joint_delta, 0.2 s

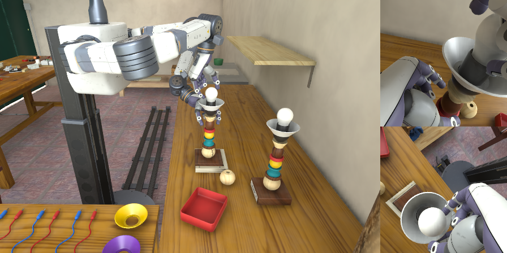R joints 98 37 -84 99 103 -105 -139, 521 -150 305, 46 20 -87, -79 -34 -50, 29, tips 15 16 125, 15 78 126, 7 43 74, -10 40 66, -21 39 59. L joints 101 3 -127 108 12 -61 -172, 527 -150 179, 26 -78 -57, -95 -31 0, 32, tips 15 -14 125, 15 -79 126, 6 -44 74, -10 -41 66, -21 -39 59. Torso joints 744. Base. Camera 576 -1014 588, -13 89 -45, 99 15 1

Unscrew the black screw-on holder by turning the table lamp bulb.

R510492487490517522653502t500498500i500501500m500500500r500500499l500500499 L500500500500500500500499t500500500i500500500m500500500r500501499l500500500
